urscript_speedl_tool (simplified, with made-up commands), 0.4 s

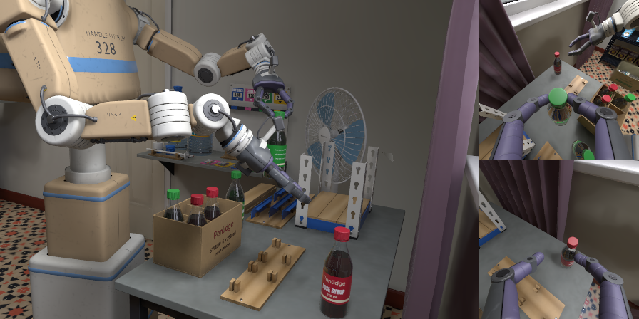R 128 229 745, 78 62 9, 11 0 -99, 48, tips 0 -32 146, 0 32 146. L 106 108 1052, 21 64 -74, -96 -2 -28, 23, tips 0 19 145, 0 -21 146. Base. Camera 471, 1 22 98, 100 -5 0

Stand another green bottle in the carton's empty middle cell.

right: speedl(in_tool([0.000, -0.001, 0.001, 0.00, 0.00, 0.00]), a=5)
right: rq_move(159)
right: set_thumb([0.000, 0.000, 0.000])
right: set_index([0.000, 0.000, 0.000])
left: speedl(in_tool([-0.001, -0.001, 0.000, 0.00, 0.00, 0.00]), a=5)
left: rq_move(239)
left: set_thumb([0.000, 0.000, 0.000])
left: set_index([0.000, 0.000, 0.000])
set_base([0.002, -0.033, 0.227])
